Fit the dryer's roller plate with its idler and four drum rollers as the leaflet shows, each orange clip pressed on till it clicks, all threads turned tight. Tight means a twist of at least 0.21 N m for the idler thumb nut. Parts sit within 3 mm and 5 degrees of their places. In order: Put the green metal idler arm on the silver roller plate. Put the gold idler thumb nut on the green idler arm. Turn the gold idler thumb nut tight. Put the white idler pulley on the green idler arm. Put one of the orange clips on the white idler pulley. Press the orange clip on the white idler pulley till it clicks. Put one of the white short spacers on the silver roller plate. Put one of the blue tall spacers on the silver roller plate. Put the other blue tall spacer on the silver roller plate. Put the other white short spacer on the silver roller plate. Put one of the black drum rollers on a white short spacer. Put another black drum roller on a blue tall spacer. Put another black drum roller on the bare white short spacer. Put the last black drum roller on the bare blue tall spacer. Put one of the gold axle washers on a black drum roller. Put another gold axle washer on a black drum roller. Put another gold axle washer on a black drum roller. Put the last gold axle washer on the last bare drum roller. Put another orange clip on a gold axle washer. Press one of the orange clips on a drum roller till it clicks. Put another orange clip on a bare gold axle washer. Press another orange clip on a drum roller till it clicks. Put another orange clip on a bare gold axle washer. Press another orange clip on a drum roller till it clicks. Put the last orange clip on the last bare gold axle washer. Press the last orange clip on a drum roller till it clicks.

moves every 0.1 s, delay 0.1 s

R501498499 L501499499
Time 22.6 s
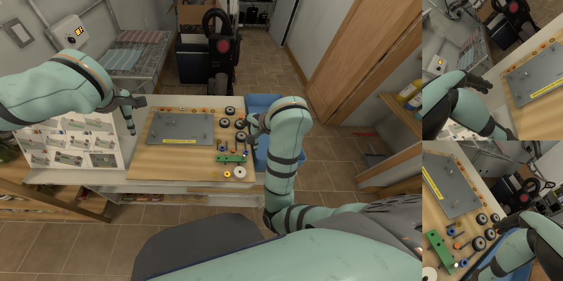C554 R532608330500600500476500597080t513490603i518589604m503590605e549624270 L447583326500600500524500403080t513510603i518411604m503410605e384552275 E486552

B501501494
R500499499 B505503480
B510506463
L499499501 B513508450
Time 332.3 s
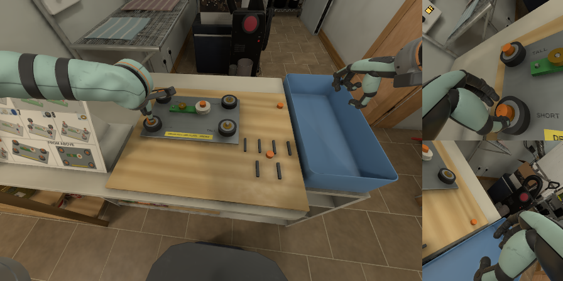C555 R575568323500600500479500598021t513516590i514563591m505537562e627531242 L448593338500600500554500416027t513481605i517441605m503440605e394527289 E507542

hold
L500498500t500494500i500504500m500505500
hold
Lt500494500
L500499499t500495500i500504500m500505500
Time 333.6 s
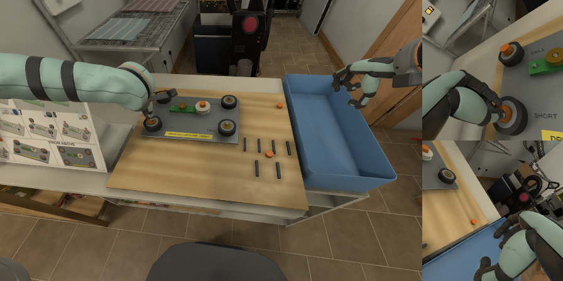C555 R575568323500600500479500598021t513516590i514563591m505537562e626531243 L448594339500600501554500416004t512469605i517451606m503454604e395528291 E507542

hold
L499508498i500504500m500500502
Lt501493498i500505498m500498501
Lt502487496i499509496m500499500
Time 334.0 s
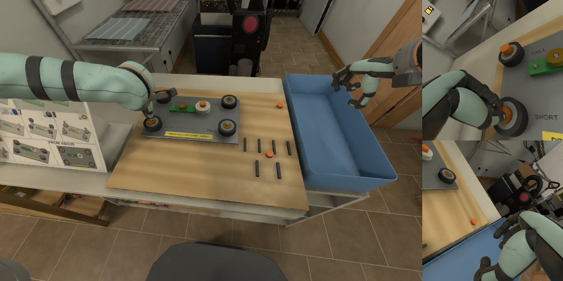C555 R575568323500600500479500598021t513516590i514563591m505537562e626531243 L448594339500600500554500416002t512471604i518455606m504458604e395528291 E507542

Lt502483494i499511494m500501499
hold
hold
L498501499t503486495i499511495m500499500
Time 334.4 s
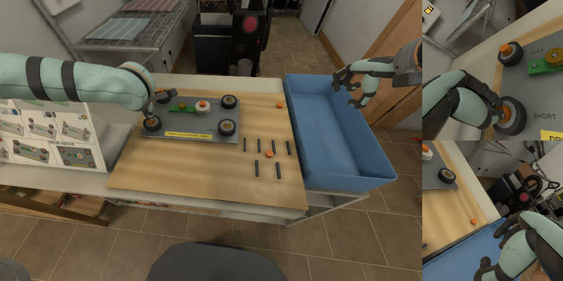C555 R575568323500600500479500598021t513516590i514563591m505537562e626531243 L448595339500600500554500416001t511469604i518453606m504458603e395528291 E507542

L497496499t502496498i500503498m500492502
L497494499t501508501i500492500m500485503
L497494498t501512501i500488500m500484502
L498497497t500513501i500487500m500488501
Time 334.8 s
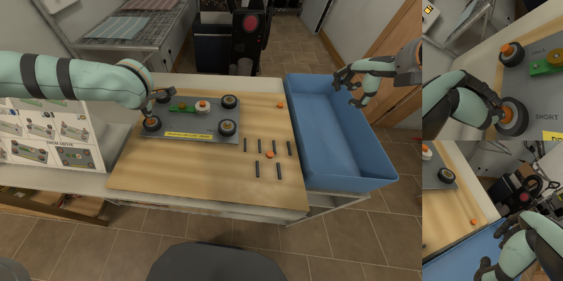C555 R575568323500600500479500598021t513516590i514563591m505537562e627531241 L448593338500600499554499416009t512471604i518450605m504449605e395527289 E507542

L499499498
L500501499i500497500
L500501499
L500503499
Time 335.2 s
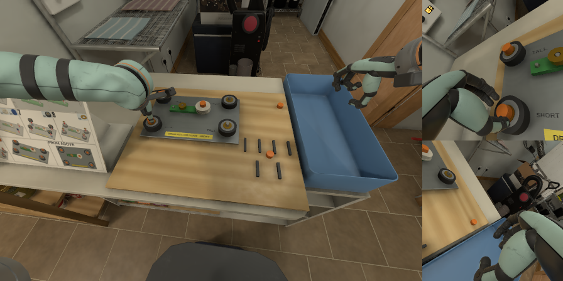C555 R575568323500600500479500598021t513516590i514563591m505537562e627531242 L448594338500600500554500416029t512481604i518440605m504440605e394527289 E507542

L499505499
L499505499
L500504499
L500502499
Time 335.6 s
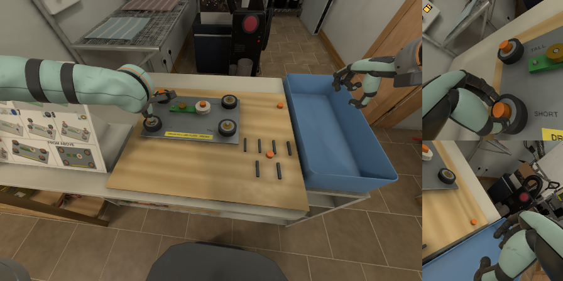C555 R575568323500600500479500598021t513516590i514563591m505537562e627531242 L448596338500600500554500416029t512482604i518440605m504440605e395528290 E507542

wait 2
Lt500497500i500503500m500503500
Lt500495500i500505500m500505500
Li500506500m500505500
Lt500496500i500506500m500505500
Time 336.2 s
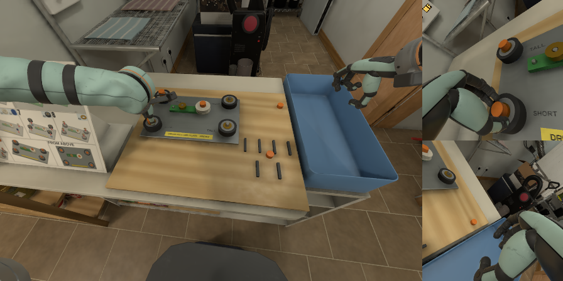C555 R575568323500600500479500598021t513516590i514563591m505537562e627531242 L448597338500600500554500416025t512480604i518442605m504442605e395529290 E507542

Lt500496500i500506500m500505500
Li500506500m500505500
Lt500501500i500501500m500505500
Lt501494498i499505498m500502499
Lt501486496i499510496m500503498
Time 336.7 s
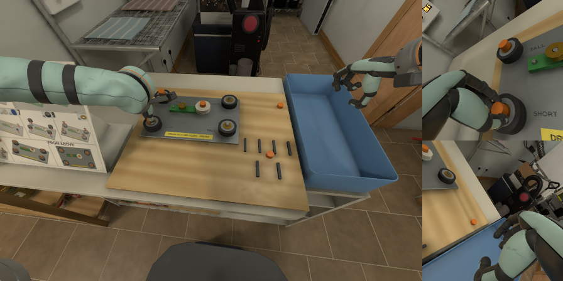C555 R575568323500600500479500598021t513516590i514563591m505537562e627531242 L448597338500600500554500416017t512477605i518447606m503448606e395529290 E507542

Lt502480493i499513495m500505497
Lt501484495i499511496
L499496498t501484495i499511496
L499495498i499512496
L499495499t501482494i500513495m501506497
hold
